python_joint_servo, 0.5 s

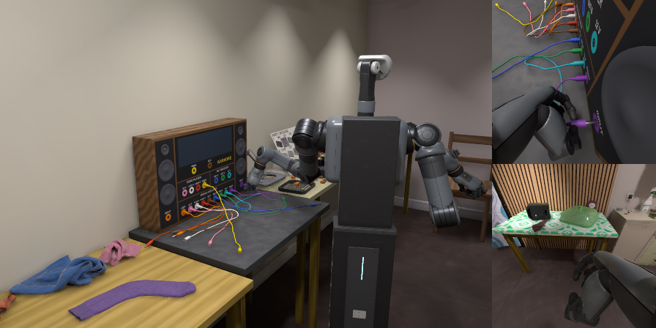R joints -26 14 9 137 -23 -104 125, 309 -497 136, 48 -24 -84, -61 -78 -13, 10, tips 17 28 107, 26 65 109, 6 44 75, -13 40 67. L joints 41 -2 55 68 -49 -86 149, 539 552 46, 53 37 -77, 84 -12 53, 0, tips 17 -34 107, 25 -56 109, 6 -44 70, -13 -41 62. Torso joints 702. Base. Camera -1494 158 702, 95 19 -25, 19 -98 -1
right.servo_j([-0.452, 0.239, 0.159, 2.384, -0.409, -1.814, 2.173])
right.gripper.move(0.010)
right.move_thumb(0.017, 0.028, 0.107)
right.move_index(0.026, 0.065, 0.109)
right.move_middle(0.006, 0.044, 0.075)
right.move_ring(-0.013, 0.040, 0.067)
left.servo_j([0.719, -0.027, 0.957, 1.195, -0.856, -1.503, 2.608])
left.gripper.move(0.000)
left.move_thumb(0.017, -0.034, 0.107)
left.move_index(0.025, -0.056, 0.109)
left.move_middle(0.006, -0.044, 0.070)
left.move_ring(-0.013, -0.041, 0.062)
torso.move(0.702)
base.move(0.000, 0.000, 0.000)

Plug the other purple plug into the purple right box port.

right.servo_j([-0.449, 0.239, 0.156, 2.382, -0.412, -1.816, 2.174])
right.move_thumb(0.018, 0.027, 0.108)
right.move_ring(-0.013, 0.040, 0.068)
left.servo_j([0.740, -0.005, 0.960, 1.135, -0.880, -1.494, 2.716])
left.move_thumb(0.021, -0.056, 0.096)
left.move_index(0.023, -0.036, 0.095)
left.move_middle(0.006, -0.044, 0.064)
left.move_ring(-0.013, -0.042, 0.058)
